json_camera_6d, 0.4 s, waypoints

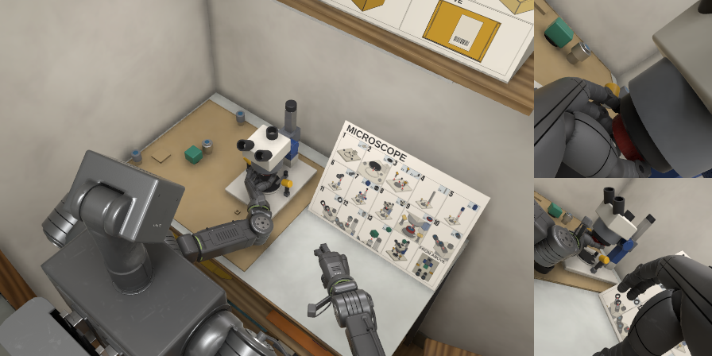R 135 220 1260, -7 24 97, -16 -96 23, 64, tips 12 1 105, 20 77 105, 6 78 106, -8 34 56, -18 33 50. L 0 -24 1540, 58 -70 43, 80 38 -47, 30, tips 14 -12 104, 21 -70 105, 5 -39 102, -8 -36 47, -18 -36 43. Base. Camera 1278, 0 -62 -78
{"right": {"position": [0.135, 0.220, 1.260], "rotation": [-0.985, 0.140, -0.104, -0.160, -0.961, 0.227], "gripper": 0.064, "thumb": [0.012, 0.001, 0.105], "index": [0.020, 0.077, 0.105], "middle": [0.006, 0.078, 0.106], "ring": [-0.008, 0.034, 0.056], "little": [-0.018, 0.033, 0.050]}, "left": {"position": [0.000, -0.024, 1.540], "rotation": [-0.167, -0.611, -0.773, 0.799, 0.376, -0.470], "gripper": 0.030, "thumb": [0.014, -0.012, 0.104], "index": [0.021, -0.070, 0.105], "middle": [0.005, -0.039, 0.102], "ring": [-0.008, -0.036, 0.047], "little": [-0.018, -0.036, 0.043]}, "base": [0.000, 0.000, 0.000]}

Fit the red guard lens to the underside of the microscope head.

{"right": {"position": [0.135, 0.220, 1.261], "rotation": [-0.985, 0.140, -0.104, -0.160, -0.960, 0.228], "gripper": 0.064, "thumb": [0.012, 0.002, 0.105], "index": [0.020, 0.078, 0.105], "middle": [0.006, 0.078, 0.106], "ring": [-0.008, 0.034, 0.056], "little": [-0.018, 0.033, 0.049]}, "left": {"position": [-0.001, -0.025, 1.539], "rotation": [-0.167, -0.613, -0.772, 0.798, 0.376, -0.471], "gripper": 0.035, "thumb": [0.014, -0.009, 0.104], "index": [0.022, -0.073, 0.105], "middle": [0.005, -0.042, 0.102], "ring": [-0.008, -0.036, 0.047], "little": [-0.018, -0.036, 0.043]}, "base": [0.000, 0.000, 0.000]}
